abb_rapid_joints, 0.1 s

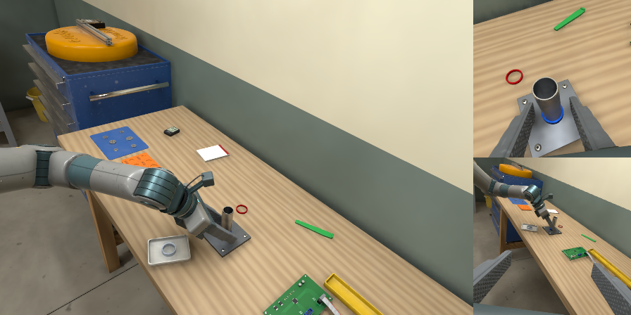R joints 51 24 -27 93 -74 84 -53, 615 -26 1053, -14 93 -34, 98 18 9, 128. L joints -11 58 10 122 -151 78 52, 527 590 828, 57 33 -75, 50 -87 0, 56. Torso joints 667. Camera 524 73 1422, 1 82 -57, 99 6 11
T_ROB_R: MoveAbsJ [51.2,23.8,-26.7,92.6,-73.9,84.3,-52.6], vmax, fine, tool0;
T_ROB_R: g_MoveTo 128.0;
T_ROB_L: MoveAbsJ [-10.6,57.9,9.7,122.2,-151.2,78.0,52.3], vmax, fine, tool0;
T_ROB_L: g_MoveTo 56.3;
Set_torso [667.4];

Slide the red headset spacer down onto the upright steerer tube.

T_ROB_L: MoveAbsJ [-12.7,59.3,13.6,127.4,-148.6,82.9,54.1], vmax, fine, tool0;
T_ROB_L: g_MoveTo 63.8;
